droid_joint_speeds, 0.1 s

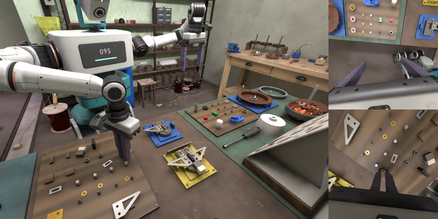R joints 102 30 -109 99 -82 75 -40, 458 -121 17, 0 0 -100, -96 -29 0, 14. L joints 146 82 -113 116 -69 115 -143, 316 401 219, 0 0 -100, 0 -100 0, 128. Torso joints 334. Base. Camera 832 -282 444, -62 59 -52, 68 74 2

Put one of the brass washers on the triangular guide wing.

[0.21, 0.00, 0.08, 0.01, 0.21, 0.16, -0.07, 0.93, 0.00, 0.00, 0.00, 0.00, 0.00, 0.00, 0.00, 0.00, -0.002, 0.000, 0.000, 0.00]
